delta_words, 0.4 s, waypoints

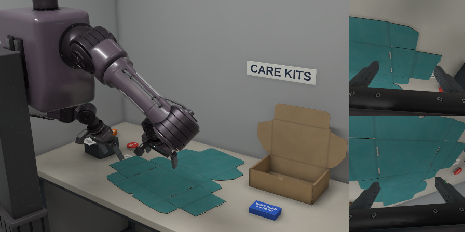R -66 677 1482, 6 83 56, -79 -30 53, 110. L -268 735 1652, 37 90 21, -64 9 76, 110. Base. Camera 832, -1 33 94, 100 3 0

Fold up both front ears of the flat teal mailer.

R right 29 down 59 near 104 tipnear 12 cw 15 tipright 6 L right 0 B500500500
